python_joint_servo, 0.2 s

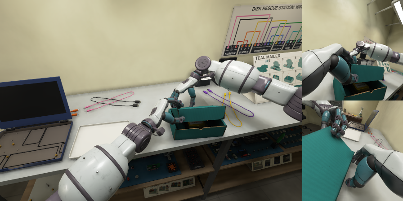R joints 120 20 -79 57 119 -81 -43, 856 19 64, -30 4 -95, 10 99 1, 68, tips 21 13 153, 29 102 155, 6 102 154. L joints 91 65 -61 120 70 -7 52, 726 96 148, 16 -88 -45, -85 11 -51, 42, tips 22 -27 153, 30 -89 155, 7 -89 155. Torso joints 286. Base. Camera 249 325 586, 80 -16 -58, -21 -98 -2
right.servo_j([2.100, 0.347, -1.376, 1.003, 2.076, -1.406, -0.753])
right.gripper.move(0.068)
right.move_thumb(0.021, 0.013, 0.153)
right.move_index(0.029, 0.102, 0.155)
right.move_middle(0.006, 0.102, 0.154)
left.servo_j([1.582, 1.134, -1.070, 2.090, 1.230, -0.117, 0.914])
left.gripper.move(0.042)
left.move_thumb(0.022, -0.027, 0.153)
left.move_index(0.030, -0.089, 0.155)
left.move_middle(0.007, -0.089, 0.155)
torso.move(0.286)
base.move(0.000, 0.000, 0.000)

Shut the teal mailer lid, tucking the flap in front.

right.servo_j([2.100, 0.345, -1.376, 1.000, 2.077, -1.408, -0.755])
right.gripper.move(0.069)
right.move_index(0.030, 0.102, 0.155)
left.servo_j([1.501, 1.127, -1.033, 2.091, 1.156, -0.058, 0.902])
left.gripper.move(0.027)
left.move_thumb(0.020, -0.029, 0.153)
left.move_middle(0.006, -0.087, 0.154)
